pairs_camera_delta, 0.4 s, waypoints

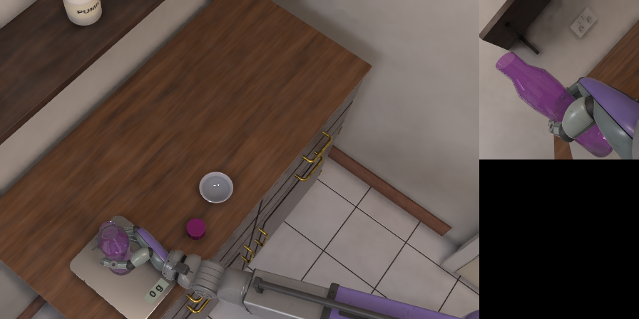R -285 195 1235, -96 23 -16, -27 -88 39, 25, tips 16 27 120, 20 72 123, 4 62 123, -12 70 119, -28 100 99. Camera 1335, 7 -44 -90

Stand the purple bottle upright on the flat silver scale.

position x=+0 y=+5 z=+9 rotation rx=+0.3 ry=-0.3 rz=+0.2 grip=-15 thumb thumb_x=+1 thumb_y=+11 thumb_z=-3 index index_x=+0 index_y=-7 index_z=-1 middle middle_x=+0 middle_y=-5 middle_z=-2 ring ring_x=+0 ring_y=-2 ring_z=-1 little little_x=+0 little_y=-1 little_z=+0
